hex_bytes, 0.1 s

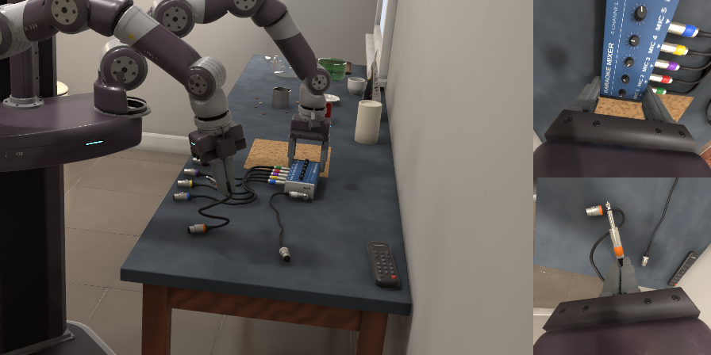R -37 563 1393, 22 97 9, 84 -24 48, 7. L 152 665 1831, 0 100 1, -99 0 16, 70. Camera 701, 3 36 93, 100 -8 0

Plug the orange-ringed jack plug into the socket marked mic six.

8528A57B678C8115B9FFF8767D08008007FE85F5DD
